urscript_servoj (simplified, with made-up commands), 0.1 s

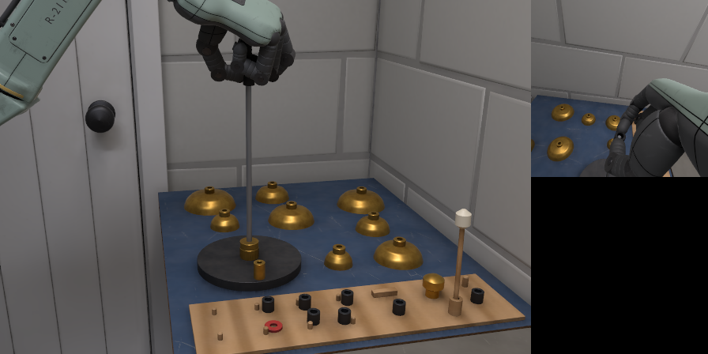R joints 11 12 129 14 -98 25, 596 -7 275, 15 39 -91, 94 -34 0, 2, tips 24 40 129, 25 69 131, 8 54 76, -14 51 68. Torso joints 771. Base. Camera 410 -749 400, 26 91 -32, 96 -27 0
servoj([0.1961, 0.2085, 2.2441, 0.2453, -1.7170, 0.4297])
rq_move(250)
set_thumb([0.024, 0.040, 0.129])
set_index([0.025, 0.069, 0.131])
set_middle([0.008, 0.054, 0.076])
set_ring([-0.014, 0.051, 0.068])
set_torso([0.771])
set_base([0.000, 0.000, 0.0000])

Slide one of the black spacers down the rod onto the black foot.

servoj([0.1897, 0.2065, 2.2425, 0.2403, -1.7120, 0.4330])
rq_move(255)
set_thumb([0.025, 0.048, 0.126])
set_index([0.026, 0.061, 0.126])
set_base([0.000, 0.000, -0.0001])
